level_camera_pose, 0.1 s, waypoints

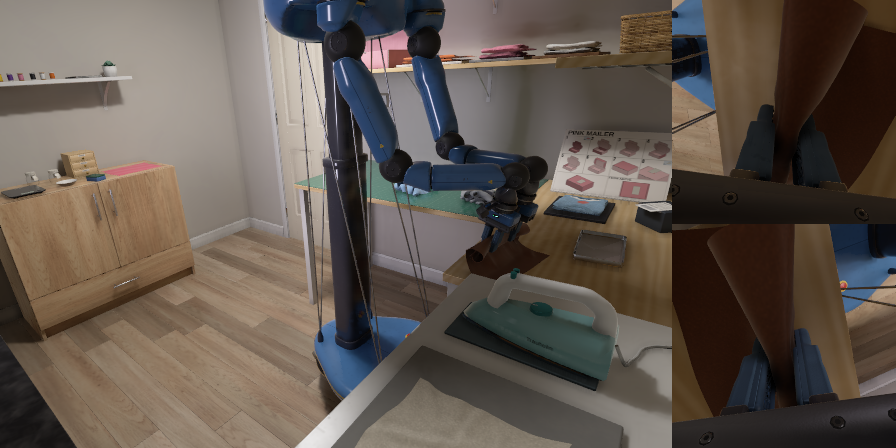R 427 507 1079, -16 97 17, -65 -24 72, 21. L 511 509 1153, -16 97 17, 65 24 -72, 20. Base. Camera 1380, -2 36 93, 100 6 0
R607627520484597517435476572021 L628627538484597517565524428020 B500500500

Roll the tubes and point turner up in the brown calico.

R606628520474593526435463566019 L626628540474593527565538434018
